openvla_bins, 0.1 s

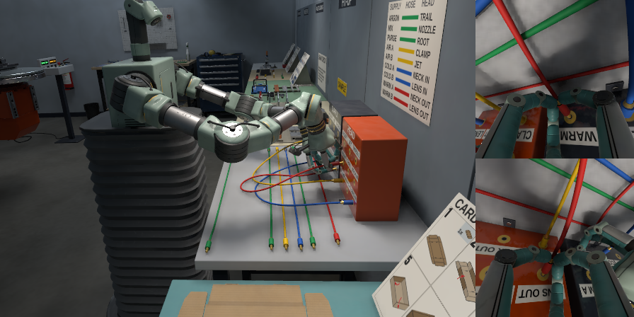R 312 21 1212, 41 76 51, 17 -61 77, 4, tips 0 -15 134, 5 3 131, -5 8 131. L 319 53 1322, 37 93 6, 3 -8 100, 3, tips 0 15 134, 2 -3 132, -7 -7 132. Camera 553, -5 -94 -35

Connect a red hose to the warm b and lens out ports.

128 127 127 129 132 125 0 128 128 128 128 128 128 128 128 128 129 126 128 127 129 124 1 128 128 128 128 128 128 128 128 128
